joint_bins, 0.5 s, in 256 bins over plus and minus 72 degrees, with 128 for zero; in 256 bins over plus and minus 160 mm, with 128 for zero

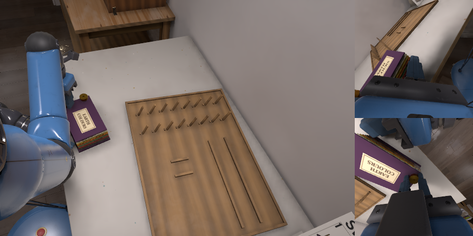R joints -44 19 83 0 -102 -149, 416 111 79, 0 -1 -100, -23 97 -1, 24. L joints 1 -23 93 74 -71 31, 312 15 38, 23 -91 -35, -75 7 -66, 0. Torso joints 761. Base. Camera 92 -386 758, 56 19 -81, 46 -88 11

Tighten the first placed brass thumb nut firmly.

128 128 129 128 128 195 1 128 128 128 128 128 128 0 128 128 128 128
